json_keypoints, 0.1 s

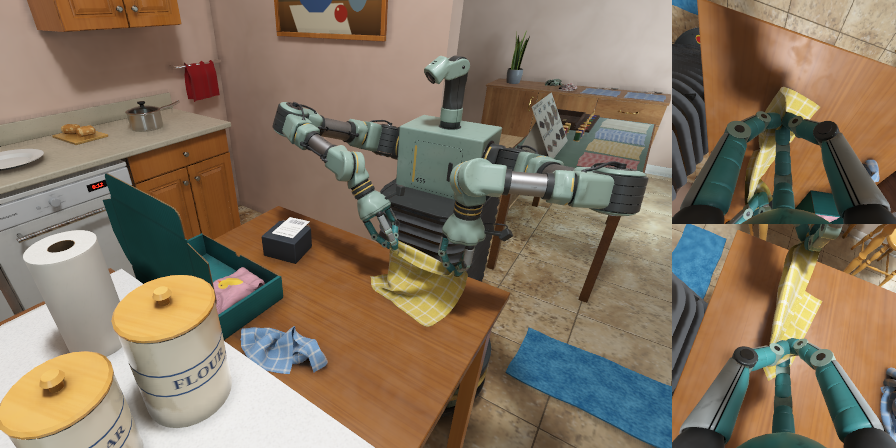R 418 41 141, 1 63 -77, 98 -17 -13, 0, tips 0 1 144, 4 7 149, -9 4 149. L 421 220 136, 1 0 -100, 70 72 0, 2, tips 0 6 147, 7 -7 147, -9 -7 147. Base. Camera 1215 463 710, -69 -53 -50, -61 80 -1
{"right": {"points": [416.6, -34.7, 234.3, 407.8, 43.0, 142.8, 427.3, 39.6, 140.1], "thumb": [0.0, 0.6, 144.1], "index": [3.7, 7.3, 149.3], "middle": [-9.3, 3.6, 148.9]}, "left": {"points": [419.8, 220.2, 255.6, 428.3, 228.1, 135.7, 413.0, 212.4, 135.5], "thumb": [0.0, 5.8, 147.2], "index": [7.4, -6.9, 146.9], "middle": [-8.5, -6.8, 147.0]}, "base": [0.0, 0.0, 0.000]}

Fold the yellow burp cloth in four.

{"right": {"points": [391.6, -28.4, 217.9, 357.9, 52.9, 128.7, 426.7, 35.1, 115.8], "thumb": [0.0, 26.5, 124.3], "index": [-34.3, -20.0, 108.0], "middle": [31.4, -17.8, 109.0]}, "left": {"points": [395.4, 222.5, 235.2, 418.0, 245.3, 115.3, 373.7, 200.0, 115.1], "thumb": [0.0, -25.7, 123.7], "index": [-27.9, 16.0, 111.7], "middle": [28.3, 16.0, 111.6]}, "base": [0.1, 0.0, 0.000]}
